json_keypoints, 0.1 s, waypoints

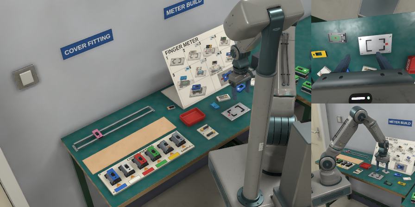R 494 -49 80, -10 -4 -99, -39 92 0, 74. Base. Camera -796 545 1174, 77 -11 -63, -21 -98 -8
{"arm": {"points": [505.7, -44.0, 199.8, 512.2, -92.6, 80.6, 475.5, -5.9, 80.3]}, "base": [0.0, 0.0, 0.000]}

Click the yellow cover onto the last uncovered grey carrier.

{"arm": {"points": [543.4, -159.1, 198.3, 559.6, -204.0, 78.6, 522.9, -117.2, 78.1]}, "base": [-0.2, 0.0, 0.000]}
